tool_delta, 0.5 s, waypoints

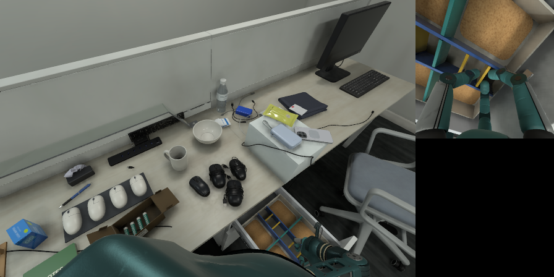R 395 878 120, 0 100 4, 58 3 -81, 18, tips 0 -20 153, 14 8 151, -13 8 151. Base. Head 41 49. Camera 1471, 0 76 65, 100 0 0

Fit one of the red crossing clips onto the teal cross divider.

R501499471500500500503t500501500i503502502m497501501 B500500500
